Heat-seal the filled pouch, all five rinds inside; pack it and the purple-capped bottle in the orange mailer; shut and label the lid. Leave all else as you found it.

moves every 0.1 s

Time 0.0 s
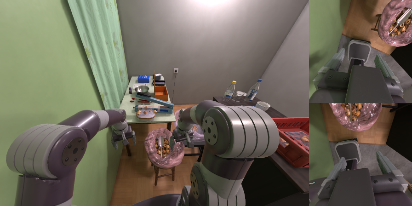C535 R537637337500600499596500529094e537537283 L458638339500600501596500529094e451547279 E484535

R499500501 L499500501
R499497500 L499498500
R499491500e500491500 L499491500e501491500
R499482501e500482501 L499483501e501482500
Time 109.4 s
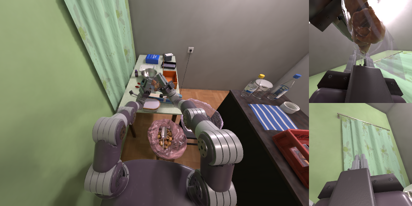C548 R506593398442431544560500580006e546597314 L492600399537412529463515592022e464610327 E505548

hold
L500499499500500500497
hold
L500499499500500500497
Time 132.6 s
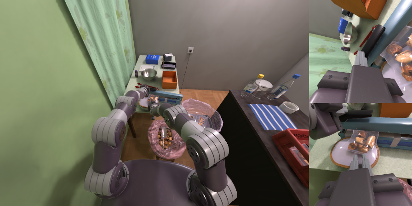C548 R495674405487557581599500516014e524592315 L482656443513545588519586453000e466596333 E505548

hold
hold
R499495500500495502497 L499501499
R498490499499491503500 L502490499
R500487497499491502497 L505481498
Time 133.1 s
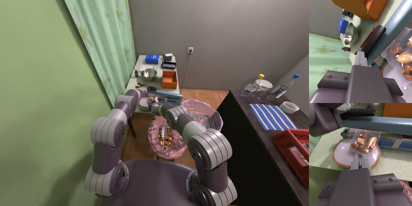C548 R495672405480557580598503522011e526592313 L482652442513545588519586453000e466593332 E505548

R500487497499494500500 L506479498498501501500
R499488500500496500497 L508477498498502500500
R499489504500497500500 L509475498498502500500
R499493513500497500500 L510474498498502500500
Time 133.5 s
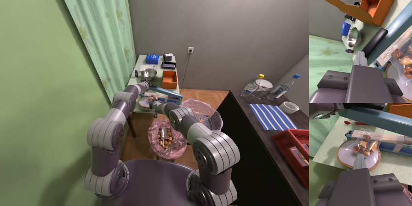C548 R495667405475558578596503529000e529590311 L486640442515546588518586452000e467584329 E505548

R500496522499498500500 L507475499
R501499528 L494478501499500501500
R501499529499500500500 L480479504500498502500e493484500
R500498528499500500500 L475476503501497502500
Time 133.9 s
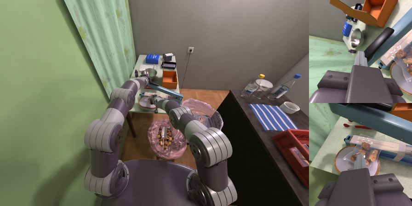C548 R495667415474559576595503530000e530596315 L484631441514547587517586451000e467578326 E505548

R501497527499501499500 L476478502500497502500
R502499527 L484487501500498501500
R502500527500502500500
R502502524500503501500
